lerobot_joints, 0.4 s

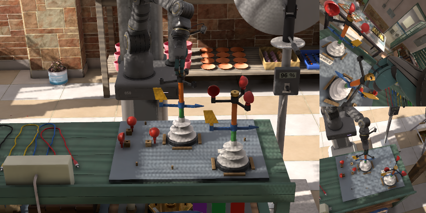R joints -19 18 11 79 -29 61 50, 528 195 1154, -5 1 -100, 98 -20 -5, 20, tips 11 23 104, 17 55 105, 3 56 105. Torso joints 585. Base. Camera 2282 200 1891, -89 -4 -45, -3 100 -3
{"j1.pos": -19.5, "j2.pos": 17.6, "j3.pos": 11.5, "j4.pos": 78.6, "j5.pos": -29.3, "j6.pos": 60.6, "j7.pos": 50.5, "grip.pos": 24, "thumb_x.pos": 11.2, "thumb_y.pos": 23.4, "thumb_z.pos": 104.2, "index_x.pos": 17.2, "index_y.pos": 54.6, "index_z.pos": 104.9, "middle_x.pos": 3.3, "middle_y.pos": 56.4, "middle_z.pos": 105.2, "t1.pos": 585.3, "forward.pos": 0.0, "left.pos": 0.0, "turn_left.pos": 0.0}

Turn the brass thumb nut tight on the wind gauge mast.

{"j1.pos": -19.9, "j2.pos": 17.9, "j3.pos": 11.2, "j4.pos": 78.4, "j5.pos": -29.8, "j6.pos": 61.1, "j7.pos": 51.8, "grip.pos": 5, "thumb_x.pos": 11.4, "thumb_y.pos": 38.6, "thumb_z.pos": 99.3, "index_x.pos": 16.8, "index_y.pos": 43.7, "index_z.pos": 101.2, "middle_x.pos": 3.3, "middle_y.pos": 48.4, "middle_z.pos": 102.2, "t1.pos": 585.6, "forward.pos": 0.0, "left.pos": 0.0, "turn_left.pos": 0.0}
